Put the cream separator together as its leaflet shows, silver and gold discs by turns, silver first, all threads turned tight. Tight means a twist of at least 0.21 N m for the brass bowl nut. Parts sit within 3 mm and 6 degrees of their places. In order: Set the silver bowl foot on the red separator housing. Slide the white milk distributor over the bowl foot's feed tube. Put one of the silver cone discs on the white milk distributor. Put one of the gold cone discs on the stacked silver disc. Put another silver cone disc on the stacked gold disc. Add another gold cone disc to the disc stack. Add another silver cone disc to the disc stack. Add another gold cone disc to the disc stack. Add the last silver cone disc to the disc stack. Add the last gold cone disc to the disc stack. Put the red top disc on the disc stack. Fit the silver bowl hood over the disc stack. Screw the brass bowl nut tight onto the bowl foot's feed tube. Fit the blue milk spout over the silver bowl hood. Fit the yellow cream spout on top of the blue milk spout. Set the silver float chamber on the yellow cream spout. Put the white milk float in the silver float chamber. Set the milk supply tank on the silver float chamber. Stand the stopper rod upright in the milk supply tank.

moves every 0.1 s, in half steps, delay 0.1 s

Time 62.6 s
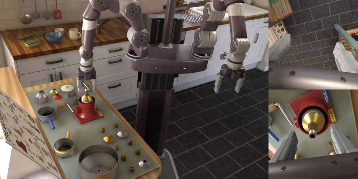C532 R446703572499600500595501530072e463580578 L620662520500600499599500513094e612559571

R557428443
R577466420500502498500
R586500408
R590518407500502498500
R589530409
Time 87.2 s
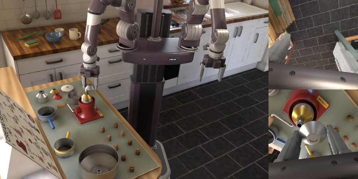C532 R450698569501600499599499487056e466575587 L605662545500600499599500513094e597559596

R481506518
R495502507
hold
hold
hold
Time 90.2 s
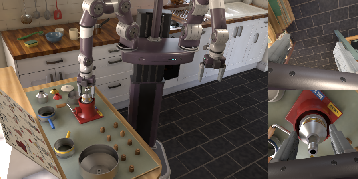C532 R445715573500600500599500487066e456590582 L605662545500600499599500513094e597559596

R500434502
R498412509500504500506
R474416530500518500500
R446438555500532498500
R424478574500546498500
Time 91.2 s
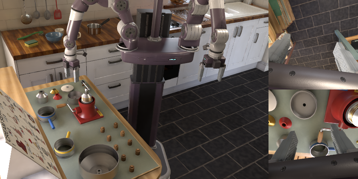C532 R419704597501600499571499430072e447581604 L605662545500600499599500513094e597559596

R423560578500576502500
R423562578501574504500
R422566576502570502500
R426566573502562502500
R434562565500548502500
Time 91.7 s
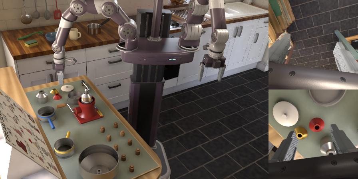C532 R397720617501600500512499401072e432600617 L605662545500600499599500513094e597559596

R446554555501536504500
R460542541501524504500
R473530528500514502500
R487516515502508502500
hold
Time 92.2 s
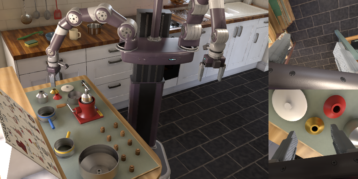C532 R386732628501600499487500401072e425617625 L605662545500600499599500513094e598559596

hold
hold
hold
hold
R494524499498500500500
R487548499
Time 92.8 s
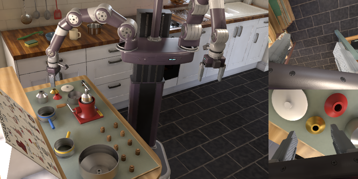C532 R385733628500600500486500401072e425618625 L605662545500600499599500513094e597559596

R487556499
R489552498500498500500
R496546499
R500534500
R502518500
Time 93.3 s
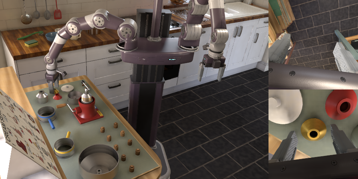C532 R382746628501600500487500401072e423632625 L604662545500600499599500513094e597559596

hold
hold
R500502500500500500476
hold
R502502502
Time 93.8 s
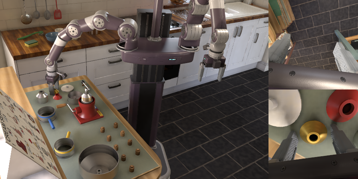C532 R382748628501600500487500401058e423635625 L605662545500600499599500513094e597559596

hold
hold
hold
R502488502500502500490
R502470502
R504436499
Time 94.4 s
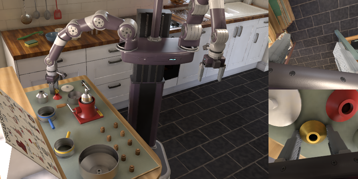C532 R382747628500600500486500401055e423634625 L605662545500600499599500513094e597559596

R513410493
R529398475
R552402458
R568410444
R576422436
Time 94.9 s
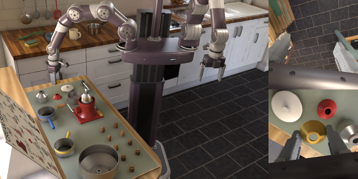C532 R390724622499600500486500401055e427610622 L605662545500600499599500513094e598559596

R581432431498498498500
R585440428
R586446426
R590452423
R592458423
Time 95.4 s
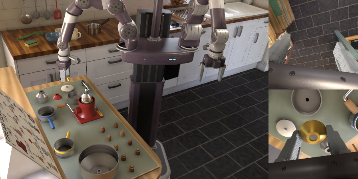C532 R411707603499600500487500401055e440588610 L605662545500600499599500513094e597559596

R593464420
R593468420
R594476422
R585484430
R575490439
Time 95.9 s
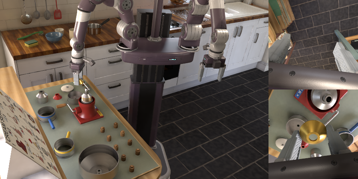C532 R435699582499600500487500401055e455577596 L605662545500600499599500513094e597559596

R555496453
R538500469
R521502485
R509500496
hold
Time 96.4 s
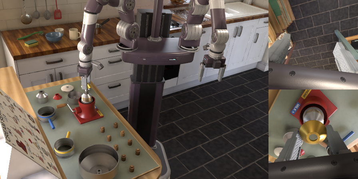C532 R445699573500600500487500401055e463576589 L605662545500600499599500513094e597559596

hold
R500518502
R500538500
R500542500
R500536500
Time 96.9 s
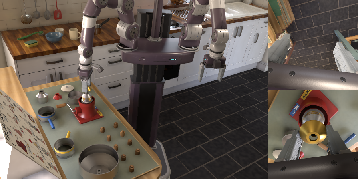C532 R445704573500600500487500401055e461579587 L605662545500600499599500513094e597559596

R500540502
R500542502
R503528503
R502510502500500500511
hold
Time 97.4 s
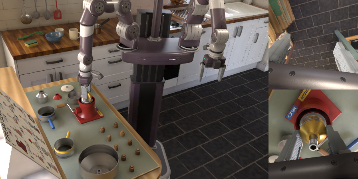C532 R445714573500600500487500401055e456588583 L605662545500600499599500513094e597559596

hold
hold
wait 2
R501486504
R501466504
R501438504
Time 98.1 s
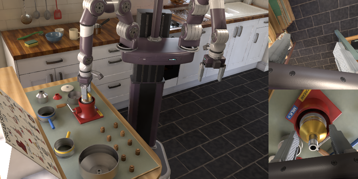C532 R445713573500600500487500401066e456587583 L605662545500600499599500513094e597559596

R495420507500500500506
R467432528
R438460552
R418498565
R413530568
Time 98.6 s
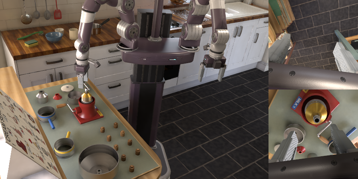C532 R438698578500600499487500401072e459576593 L605662545500600499599500513094e597559596

R413550568
R416556565
R422560564
R424564564
R427568561
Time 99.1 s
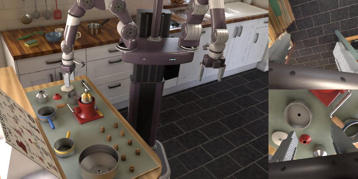C532 R416710595501600499487499401072e442588603 L605662545500600499599500513094e597559596

R431570558
R437564550
R448556542
R462544533
R473530524
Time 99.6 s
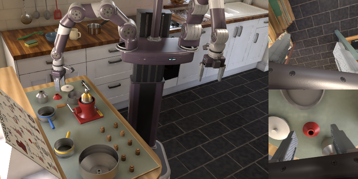C532 R398728608502600499487500401072e429608612 L604662545500600499599500513094e597559596

R486516513
R497504505500502502500
hold
hold
hold
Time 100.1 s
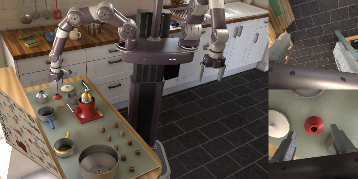C532 R394732611501600500486500401072e427613614 L605662545500600499599500513094e598559596

hold
hold
R502500500
hold
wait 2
R495522503
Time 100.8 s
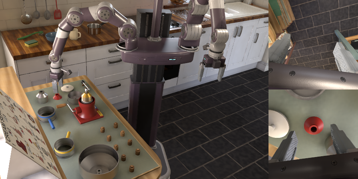C532 R394732611500600500486500401072e427613614 L605662545500600499599500513094e597559596

R487548505
R486558503500498500500
R490554502
R496544501500500502500
R502534502
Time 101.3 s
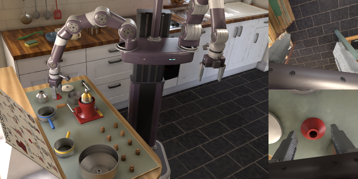C532 R391745612501600500487500401072e425625614 L604662545500600499599500513094e597559596

R504520501
hold
hold
R502502500500500500476
hold
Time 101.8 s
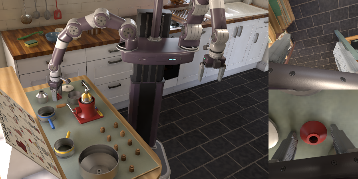C532 R391748612500600500487500401072e424629614 L605662545500600499599500513094e597559596

hold
hold
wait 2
R502488502
R502470502
R506438499
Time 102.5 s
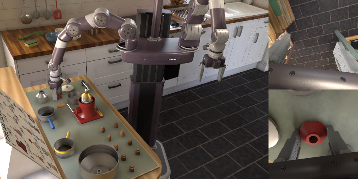C532 R391747612500600500487500401057e424629614 L605662545500600499599500513094e597559596

R515412493
R534400478
R555402463
R567408453
R574416447
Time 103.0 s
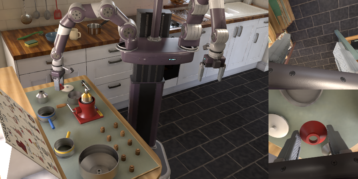C532 R399724606499600500487500401057e430607611 L605662545500600499599500513094e598559596

R578424446
R582428443
R585432440
R591440437
R592450435
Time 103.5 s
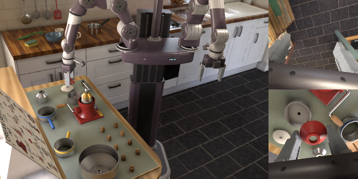C532 R420705591499600501487500401057e445585601 L605662545500600499599500513094e597559596

R593460437
R588476442
R575492449
R557502461
R538506475498500498500
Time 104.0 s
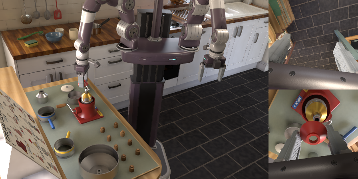C532 R442698575499600501487501401057e461576591 L605662545500600499599500513094e597559596

R520506489
R508502498
hold
hold
hold
R502518500
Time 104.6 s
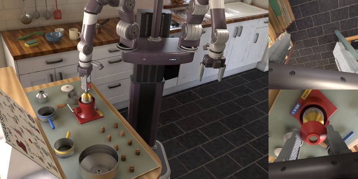C532 R445699573500600500487500401057e463576588 L605662545500600499599500513094e597559596

R500538500
R500540502
R500534502
R500536502
R502538502
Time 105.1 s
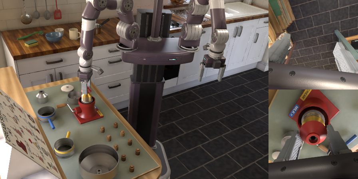C532 R445707573500600500486500401057e459582585 L605662545500600499599500513094e597559596

R502526502
R500510502498500500510
R500500502498500500509
hold
hold
